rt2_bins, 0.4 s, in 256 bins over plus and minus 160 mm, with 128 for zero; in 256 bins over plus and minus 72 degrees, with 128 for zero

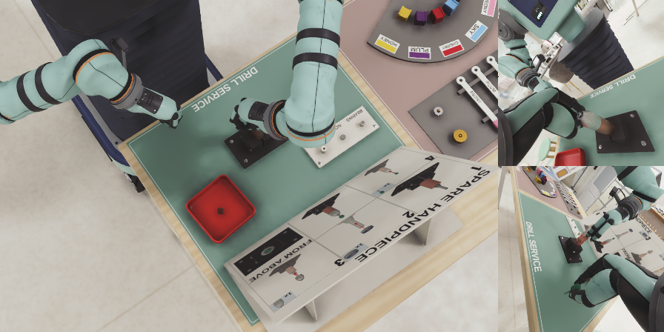R 388 -88 77, 4 3 -100, 83 55 5, 2, tips 12 29 104, 13 48 105, 6 38 53. L 494 32 102, -2 -2 -100, 88 47 -2, 0, tips 6 -45 97, 18 -49 105, 1 -48 105. Base. Camera 835 -232 1234, -24 18 -95, 58 82 1

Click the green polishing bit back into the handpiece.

0 128 128 128 128 128 128 255 128 128 128 128 128 128 128 128 128 128 128 128 128 128 128 226 125 153 137 131 109 133 128 111 133 128 128 128
